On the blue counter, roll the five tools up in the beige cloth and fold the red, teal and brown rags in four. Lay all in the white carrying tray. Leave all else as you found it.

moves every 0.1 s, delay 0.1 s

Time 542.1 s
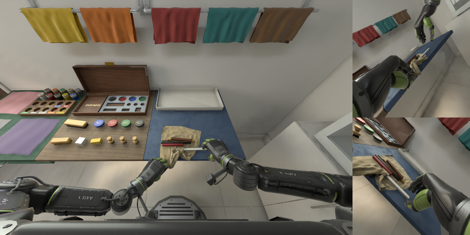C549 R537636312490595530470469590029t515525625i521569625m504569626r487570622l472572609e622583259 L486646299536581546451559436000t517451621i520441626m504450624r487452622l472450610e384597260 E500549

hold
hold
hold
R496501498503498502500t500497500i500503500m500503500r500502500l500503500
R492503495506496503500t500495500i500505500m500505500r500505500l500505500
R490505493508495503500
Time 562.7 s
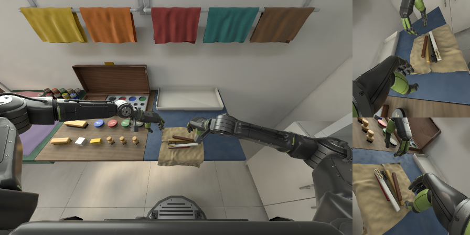C549 R523631335496600505440493579036t515522624i521572626m504572625r487572622l473575609e609582283 L471633345504600501409504458036t515478625i521428626m504428625r488427621l472426610e394551295 E500549

R516501512500483500500e509480500
R515501512500483500500e506482502
R515501512500484500500
R514502511500485500500
R512501510501486500500
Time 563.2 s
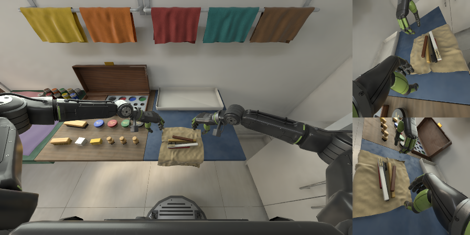C549 R531633342495600504418493557036t515521624i521572626m504572625r487572622l473575609e613573282 L471633345504600501409504458036t515478625i521428626m504428625r488427621l472426610e394551295 E500549

R510501508501487500500
R508501506500489500500
R506500505500492500500
R503499502500496500500
R501499500500498500500
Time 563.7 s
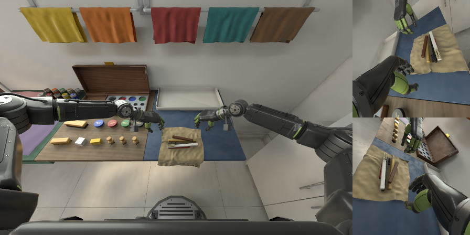C549 R536633347494600503409493540036t515521624i521572626m504572625r487572622l473575609e612573283 L471633345504600501409504458036t515478625i521428626m504428625r488427621l472426610e394551294 E500549

hold
hold
R497502501500498500500 L503502503500503501500t500496500i500505500m500505500r500505500l500504500
R494505503500495500500 L506505507500506501500t501494499i500504499m500501500
R492508505500493500500 L509508511500508500500t500496500i500504500m500504500
